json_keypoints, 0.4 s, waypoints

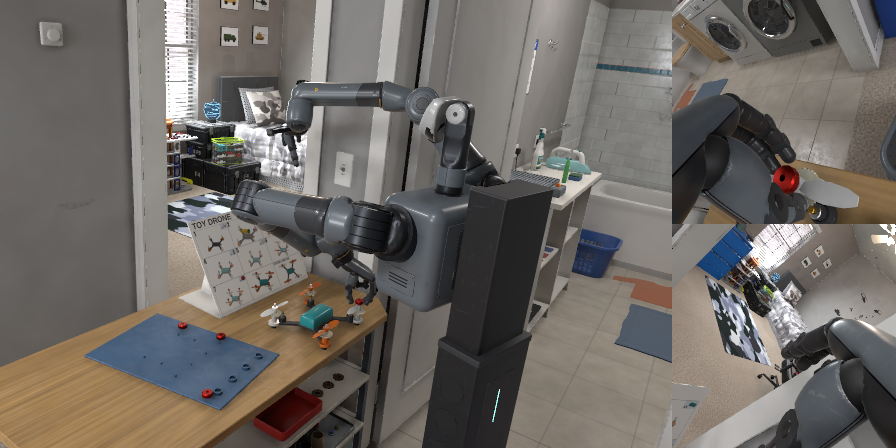R 685 -26 470, 24 -36 -90, 86 -36 37, 96, tips 17 -13 122, 29 106 123, 6 107 125, -18 107 121. L 354 -57 87, 4 0 -100, 49 87 2, 29, tips 17 -24 123, 26 -70 124, 6 -69 125, -13 -40 67. Base. Camera -689 1024 828, 70 -64 -32, -65 -75 8
{"right": {"points": [656.4, 16.5, 578.5, 635.4, -5.6, 448.8, 735.0, -46.8, 491.5], "thumb": [16.9, -12.7, 121.9], "index": [29.1, 106.0, 123.5], "middle": [5.6, 107.0, 124.6], "ring": [-18.0, 106.8, 121.1]}, "left": {"points": [349.2, -57.1, 207.2, 365.7, -35.9, 87.7, 341.6, -78.5, 86.9], "thumb": [17.0, -24.0, 123.4], "index": [25.6, -69.6, 124.4], "middle": [5.6, -69.3, 124.6], "ring": [-13.1, -39.9, 67.0]}, "base": [0.0, 0.0, 0.000]}

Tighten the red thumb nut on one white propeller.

{"right": {"points": [656.4, 16.2, 578.3, 635.4, -5.9, 448.6, 735.0, -47.1, 491.3], "thumb": [16.8, -12.7, 121.9], "index": [29.1, 105.9, 123.5]}, "left": {"points": [349.6, -61.1, 206.1, 364.6, -43.0, 86.5, 343.4, -79.6, 85.8], "thumb": [17.1, -27.8, 123.4], "index": [25.5, -64.1, 124.4], "middle": [5.6, -70.3, 124.6], "ring": [-13.1, -39.9, 67.1]}}
